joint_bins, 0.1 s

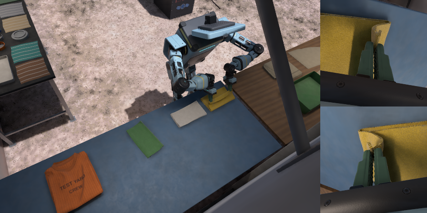R joints 109 31 -109 126 46 -81 15, 441 -104 878, 48 -1 -88, -88 1 -48, 5. L joints 99 37 -99 128 43 -85 6, 438 121 879, 48 0 -88, 88 0 48, 4. Torso joints 442. Base. Camera 1059 -1100 2323, -45 34 -83, 53 85 6

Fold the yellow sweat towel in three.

123 126 123 132 115 122 136 15 123 127 122 133 112 123 136 0 128 128 128 128
